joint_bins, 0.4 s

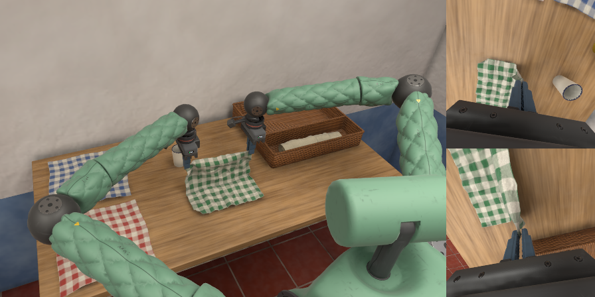R joints 114 43 -113 108 -78 78 -23, 756 -181 138, 4 0 -100, 99 -11 4, 7. L joints 96 34 -91 101 93 -90 -30, 789 72 138, 4 0 -100, 99 -12 4, 2. Torso joints 536. Base. Camera -130 466 1019, 67 -40 -63, -48 -87 4

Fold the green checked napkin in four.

132 134 123 158 104 117 157 12 126 140 126 159 110 140 146 5 128 128 128 128
